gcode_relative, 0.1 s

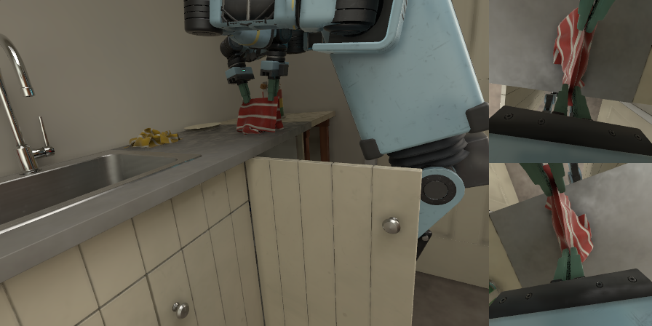R 472 -27 1036, -22 1 -98, 9 100 -1, 3. L 358 -17 1036, 20 -2 -98, -9 -100 0, 10. Base. Camera -70 836 1064, 54 -80 -26, -84 -53 -12

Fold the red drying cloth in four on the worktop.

T1 G91 G1 X4.1 Y-0.6 Z-5.6 A0.0 B0.0 C0.0 S0.0
T2 G91 G1 X4.5 Y-0.4 Z-5.9 A0.0 B0.0 C0.0 S5.0
